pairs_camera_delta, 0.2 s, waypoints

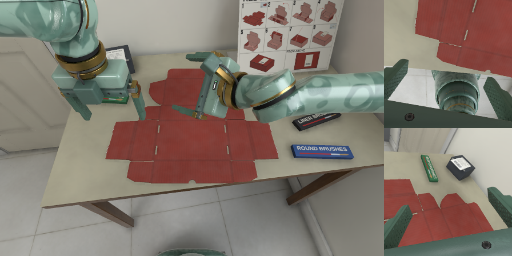R -16 -105 441, -71 -26 66, 28 -96 -8, 110. L -168 -31 406, 1 57 82, 100 0 0, 110. Base. Head 0 55. Camera 544, 0 -57 -82

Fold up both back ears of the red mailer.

R: position x=+43 y=+1 z=+32 rotation rx=-18.7 ry=+8.9 rz=+16.1 | L: position x=+0 y=+0 z=+0 | base forward=+0 left=+0 turn_left=+0.0 | head pan=+0.2 tilt=+0.0
